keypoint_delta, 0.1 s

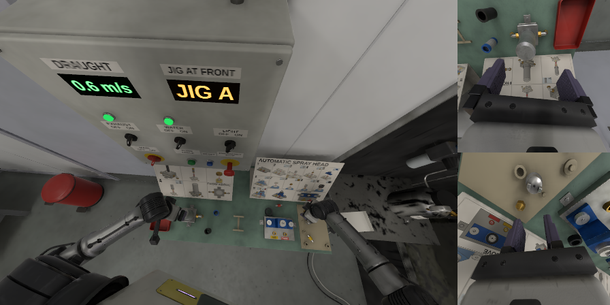R 412 866 65, -1 100 -1, -67 -1 -74, 35. L -239 693 56, 0 100 0, -95 0 32, 94. Base. Camera 939, 0 90 44, 100 0 0

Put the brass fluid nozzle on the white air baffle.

R522521508492499509511499495 L500500500
